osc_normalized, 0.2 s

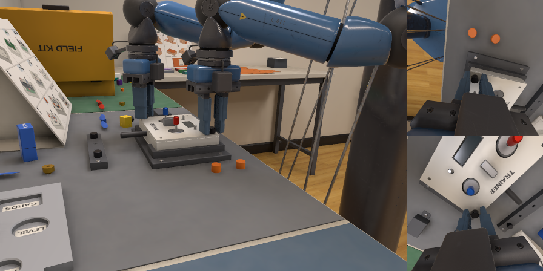R 482 -108 61, 0 0 -100, 53 85 0, 22. L 359 35 60, 0 0 -100, 99 17 0, 22. Base. Camera 543 634 238, -26 -92 -30, -96 26 3

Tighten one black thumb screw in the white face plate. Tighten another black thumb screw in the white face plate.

[0.002, 0.000, -0.002, 0.000, 0.001, 0.634, 0.84, -0.001, 0.000, 0.002, 0.000, 0.001, 0.634, 0.84, 0.000, 0.000, 0.000]
